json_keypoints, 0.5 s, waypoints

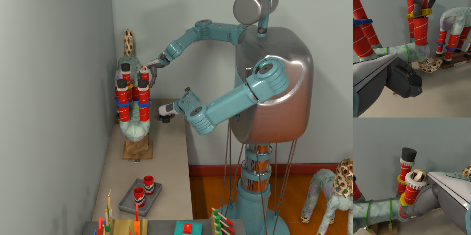R 540 -221 338, 26 37 -89, 82 -57 1, 46, tips 15 15 124, 21 76 126, 4 77 125. L 441 -164 181, 6 -57 -82, -99 -10 0, 35, tips 15 -20 124, 21 -70 125, 4 -70 125. Base. Camera 411 1487 1133, -1 -87 -50, -100 1 0
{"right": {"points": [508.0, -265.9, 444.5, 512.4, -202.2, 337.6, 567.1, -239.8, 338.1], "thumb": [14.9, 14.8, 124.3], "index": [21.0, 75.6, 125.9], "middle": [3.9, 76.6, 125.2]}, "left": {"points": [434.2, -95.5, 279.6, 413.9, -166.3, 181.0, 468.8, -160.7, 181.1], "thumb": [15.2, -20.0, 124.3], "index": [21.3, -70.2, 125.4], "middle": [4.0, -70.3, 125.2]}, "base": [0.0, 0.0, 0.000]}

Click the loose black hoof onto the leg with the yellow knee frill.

{"right": {"points": [507.0, -265.7, 441.6, 517.5, -206.2, 334.8, 560.1, -235.5, 335.1], "thumb": [15.1, 25.5, 123.2], "index": [20.5, 69.2, 125.1], "middle": [4.2, 71.7, 124.1]}, "left": {"points": [432.2, -103.4, 296.4, 418.9, -173.7, 197.9, 459.2, -169.7, 198.0], "thumb": [16.4, -32.5, 121.7], "index": [20.3, -63.1, 123.7], "middle": [4.2, -67.1, 123.9]}, "base": [0.0, -0.1, 0.000]}
